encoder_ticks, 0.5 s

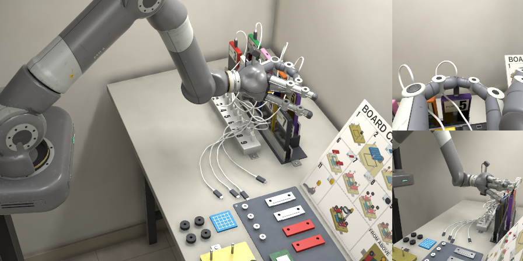R joints -27 49 5 109 46 -80 103, 761 298 236, 99 15 -7, 15 -99 -3, 0, tips 0 -13 158, 30 124 157, 0 6 161, -30 126 156. Torso joints 844. Base. Camera 361 -1024 1251, 7 74 -67, 100 -9 1
1746,2605,2105,3293,2568,1141,3216,0,0,-13,158,30,124,157,0,6,161,-30,126,156,844,0,0,2048

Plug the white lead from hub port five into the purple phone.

1746,2626,2107,3299,2575,1115,3233,0,0,7,144,30,126,155,0,-25,135,-30,126,156,843,0,0,2048
